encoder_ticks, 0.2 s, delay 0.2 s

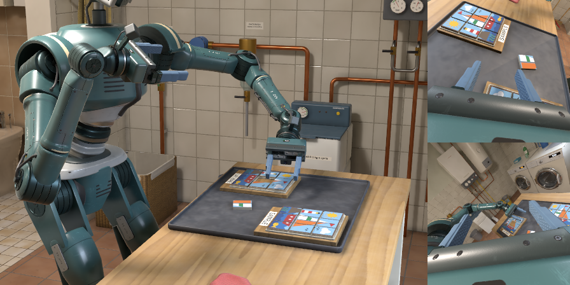R joints 31 33 11 131 -78 77 11, 377 -144 1218, 32 94 -10, 85 -33 -40, 110. L joints 67 65 -96 93 -29 34 -91, 487 211 875, 30 -81 -51, -93 -36 1, 66. Torso joints 402. Base. Camera 1295 -1336 1426, -54 80 -26, 83 56 0
2403,2419,2174,3537,1159,2926,2172,110,2811,2788,955,3109,1716,2429,1015,66,402,0,0,2048

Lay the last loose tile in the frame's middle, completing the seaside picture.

2403,2419,2175,3537,1160,2926,2171,110,2963,2722,742,3258,1559,2158,1278,66,402,0,0,2048
